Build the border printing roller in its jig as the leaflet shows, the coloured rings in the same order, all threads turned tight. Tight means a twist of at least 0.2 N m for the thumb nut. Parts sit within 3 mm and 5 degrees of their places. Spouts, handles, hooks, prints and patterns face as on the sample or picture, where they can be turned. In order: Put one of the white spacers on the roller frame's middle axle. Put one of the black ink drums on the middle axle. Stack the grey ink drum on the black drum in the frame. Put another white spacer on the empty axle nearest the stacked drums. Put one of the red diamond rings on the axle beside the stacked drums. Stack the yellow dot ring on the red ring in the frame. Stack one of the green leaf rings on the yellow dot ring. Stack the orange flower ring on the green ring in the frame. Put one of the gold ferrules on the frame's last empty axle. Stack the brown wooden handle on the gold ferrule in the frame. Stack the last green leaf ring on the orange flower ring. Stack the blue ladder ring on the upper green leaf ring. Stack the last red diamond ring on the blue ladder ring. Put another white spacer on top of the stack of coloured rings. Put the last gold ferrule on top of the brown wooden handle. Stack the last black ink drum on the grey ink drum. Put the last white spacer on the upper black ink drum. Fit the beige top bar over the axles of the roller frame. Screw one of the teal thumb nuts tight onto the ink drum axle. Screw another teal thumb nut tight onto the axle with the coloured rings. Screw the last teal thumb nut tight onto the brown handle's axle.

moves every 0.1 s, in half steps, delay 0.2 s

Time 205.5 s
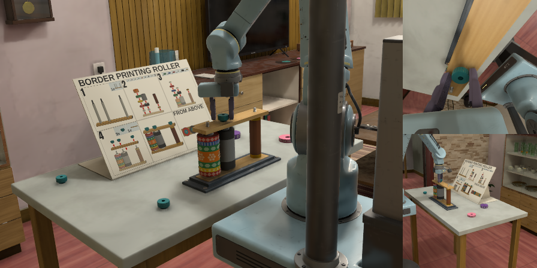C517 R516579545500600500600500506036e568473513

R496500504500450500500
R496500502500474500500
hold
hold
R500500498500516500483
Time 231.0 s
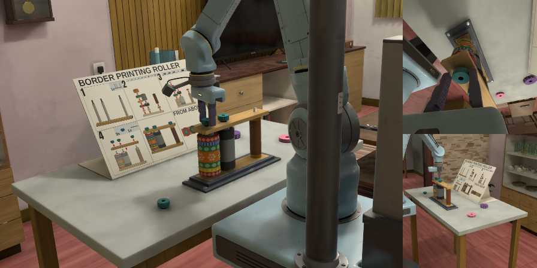C517 R499578537500600499434501575036e544470502

R497500488500392500500e513502509
R499500486500392500500e517502512
R501500486500392500500
R503500484500390500500
R507500487500392500500
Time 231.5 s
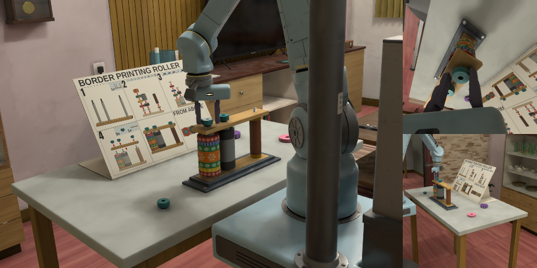C517 R498578534500600499402500481036e548470504

R509500491500392500500
R511500493500392500500e521500510
R515500493500390500500e525502512
R516500498500392500500e527502513
R514500499500392500500e527504517
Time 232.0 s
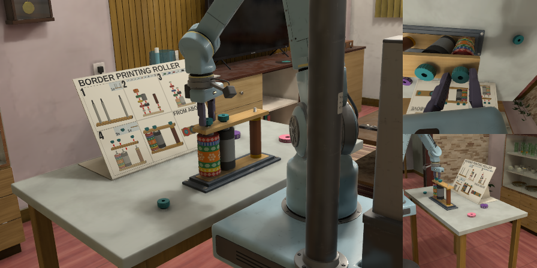C517 R500578531500600499466499406036e553470505

R514500501500394500500e528506521
R514500505500392500500
R511500509500392500500
R509500511500390500500
R507500513500392500500
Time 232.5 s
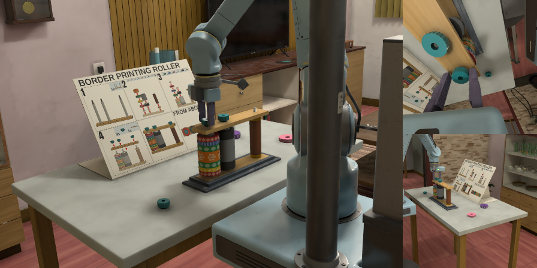C517 R504578532500600500564500423036e561472512

R505500515498392500500e541530554
R503500514498394500500e539534556
R501502514500392500500e533534553
R495502512500398500500
R493500511500408500500
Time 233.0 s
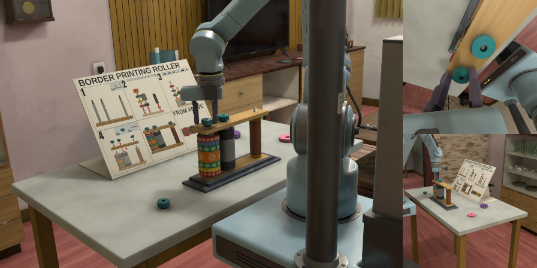C517 R505578535500600499599500515036e571479525

R493500507500430500500
R496500504500454500500
R496500500500478500500
hold
hold
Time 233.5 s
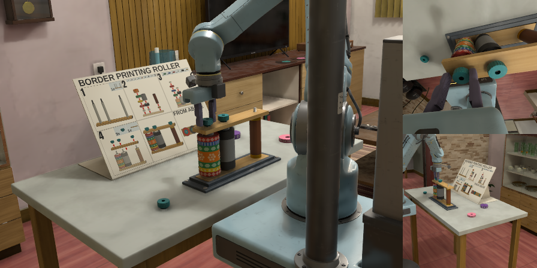C517 R504578537500600500568500573036e573484532

R502500498498516500483
R502500496498536500500
R505500494500560500500
R505500490500582500500
R505500488500598500500
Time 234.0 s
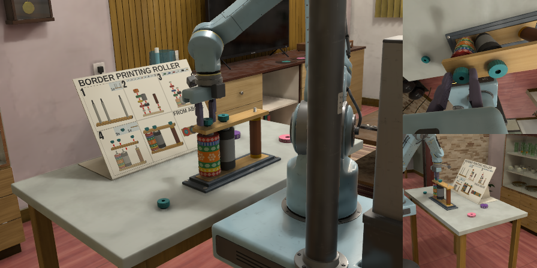C517 R504578537500600499581501559028e572482529

R503500486500606500500
R499500488500606500500
R497500488500608498500e466474455
R493500487500608498500e466478459
R491500489500608500500
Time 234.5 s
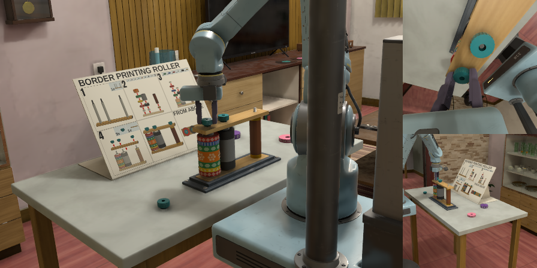C517 R505578534500600499595500468027e565474516

R491500491500606500500
R488500495500608498500
R486500497500608498500
R486500499500608500500
R488502501500608500500
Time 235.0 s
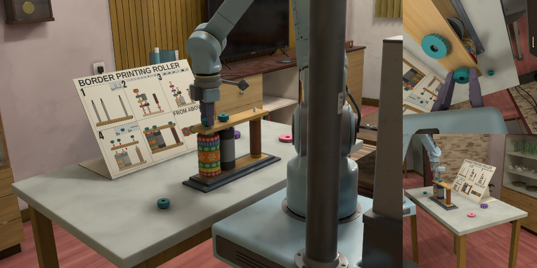C517 R502578531500600499521499402027e555470507

R487500505500608500500
R489500507500608500500
R489500509500610500500e484502500
R493500511500608500500
R495502512500606500500
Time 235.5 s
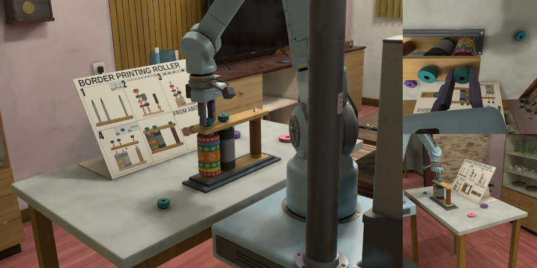C517 R499578532500600500426500432027e549470503

R497502514500608500500
R501502514500608500500
R503502514500608500500
R505502513500606500500
R507502511500608500500
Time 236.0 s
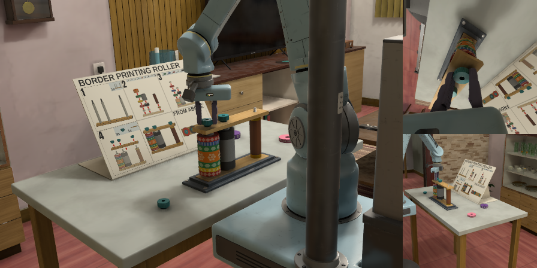C517 R498579535500600500404500529027e545470502

R509502509500608500500
R511502507500608500500
R514502505500608500500
R514502501500608500500e503498492
R514502499500608500500
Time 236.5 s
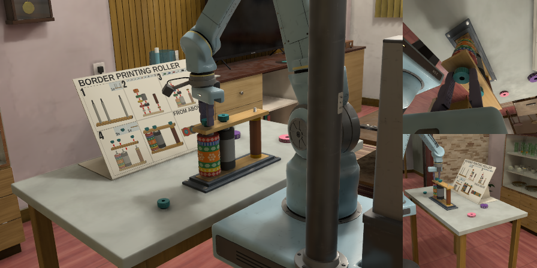C517 R501579538501600500475501597027e543469499

R512502497500600500500
R511502495500592500500
R507500495500570500500
R504500496500544500500
R502500498500522500500
